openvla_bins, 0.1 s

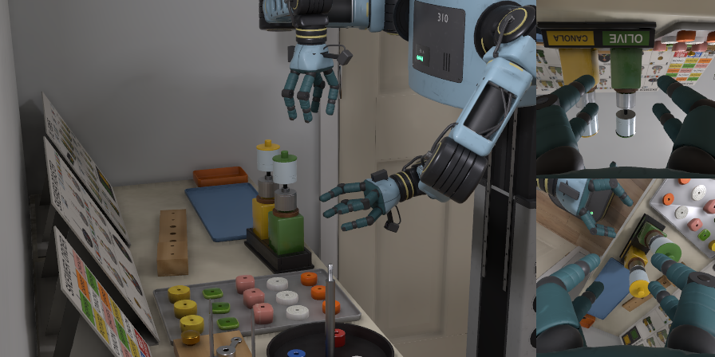R 85 -133 1752, 2 95 30, -63 24 -74, 54, tips 19 -35 131, 19 35 131, -19 35 131, -19 -35 131. L 138 67 1800, -91 33 -26, 35 27 -90, 67, tips 19 42 131, 19 -41 131, -19 -41 131, -19 41 131. Base. Camera 1521, -2 -95 -30

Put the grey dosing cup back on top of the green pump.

done
